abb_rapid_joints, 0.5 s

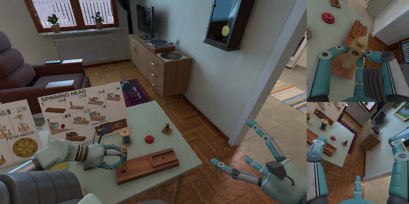R joints 33 26 -32 141 69 -79 117, 433 13 1097, 50 82 -27, 86 -48 15, 142, tips 0 -82 147, 71 41 147, -71 41 147. L joints -52 43 36 124 113 -50 112, 292 376 885, 69 -51 -52, 16 -59 79, 21, tips 0 15 144, 27 -14 147, -10 0 142. Torso joints 401. Base. Head 38 37. Camera 92 55 1450, 63 49 -60, 61 -79 0
T_ROB_R: MoveAbsJ [32.8,25.7,-31.6,141.4,69.0,-79.2,116.6], vmax, fine, tool0;
T_ROB_R: g_MoveTo 142.1;
T_ROB_R: Set_thumb [0.0,-81.8,146.7];
T_ROB_R: Set_index [70.7,40.8,146.7];
T_ROB_R: Set_middle [-70.7,40.8,146.7];
T_ROB_L: MoveAbsJ [-52.1,42.6,35.8,123.9,113.3,-49.6,111.9], vmax, fine, tool0;
T_ROB_L: g_MoveTo 21.3;
T_ROB_L: Set_thumb [0.0,15.4,143.5];
T_ROB_L: Set_index [26.9,-14.1,146.9];
T_ROB_L: Set_middle [-10.2,-0.4,142.1];
Set_torso [401.1];
Set_base [0.0,0.0,0.0];
Set_head [37.7,37.0];

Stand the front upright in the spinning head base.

T_ROB_L: MoveAbsJ [-51.4,40.9,34.3,123.7,111.1,-48.1,112.1], vmax, fine, tool0;
T_ROB_L: g_MoveTo 6.5;
T_ROB_L: Set_thumb [0.0,10.7,140.7];
T_ROB_L: Set_index [9.7,-0.9,138.9];
T_ROB_L: Set_middle [-0.7,-3.3,139.0];
Set_base [0.1,0.0,0.0];
